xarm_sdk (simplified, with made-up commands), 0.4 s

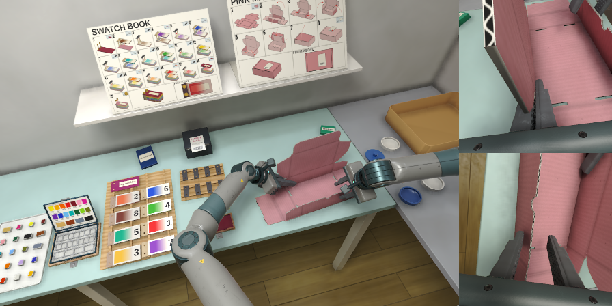R 603 -189 841, 42 0 -91, 91 0 42, 41. L 720 -48 800, 1 -79 -62, -100 -1 0, 3. Base. Camera 118 321 1763, 65 -14 -75, -28 -96 -7
right.set_servo_cartesian([602.9, -189.3, 841.4, 155.4, -0.1, 90.0])
right.set_gripper_position(270)
left.set_servo_cartesian([719.8, -47.7, 800.1, -179.8, -52.0, -89.4])
left.set_gripper_position(19)
base.move(0.0, 0.0, 0.0)

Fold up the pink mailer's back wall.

right.set_servo_cartesian([573.4, -234.3, 826.1, 151.6, -3.2, 90.6])
right.set_gripper_position(267)
left.set_servo_cartesian([716.9, -49.1, 794.1, -180.0, -52.0, -90.5])
left.set_gripper_position(0)
base.move(0.0, 0.1, 0.0)
